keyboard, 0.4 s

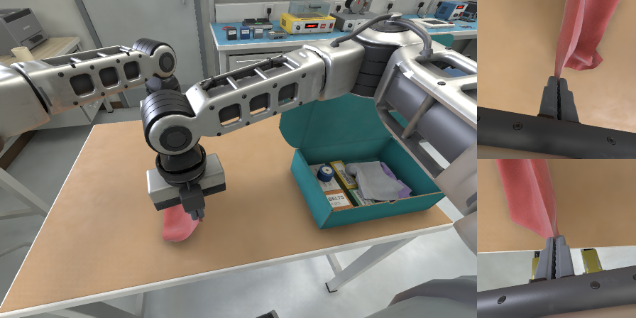R -80 352 199, 0 100 0, 94 0 35, 2. L -158 351 403, 0 100 1, -94 0 -35, 2. Base. Head -17 46. Camera 465, 0 72 70, 100 0 0

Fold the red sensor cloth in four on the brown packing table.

R> d9 r42 w8 q12 z3 L> a33 r42 s14 q12 x2
